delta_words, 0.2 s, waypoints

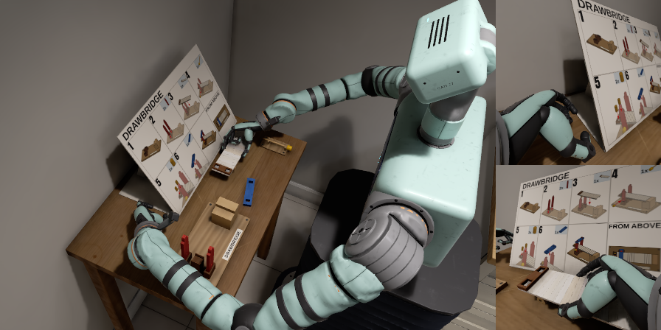R 39 1001 863, -31 65 -70, -92 0 40, 35, tips 13 6 104, 13 71 105, 5 37 56. L -155 982 620, 40 68 62, 84 1 -55, 22, tips 13 -15 91, 13 -63 92, 5 -37 62. Base. Camera 1842, 6 78 63, 100 -8 0

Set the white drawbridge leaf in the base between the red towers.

R up 5 near 1 tipaway 0 close 15t501514499i501486499m500500499 L right 0 open 1t500501500i500500499m500500499 B500500500
